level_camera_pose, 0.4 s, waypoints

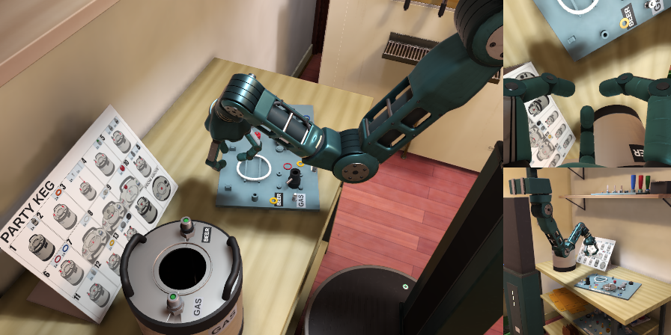R -48 724 696, -1 100 -1, 45 -1 -89, 34, tips 0 -25 136, 22 13 136, -22 13 136. Base. Camera 1705, 0 73 68, 100 0 0
R488681424499600499545499411034t500500500i500500500m500500500 B500500500

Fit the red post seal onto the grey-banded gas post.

R512701450500600500519500402034
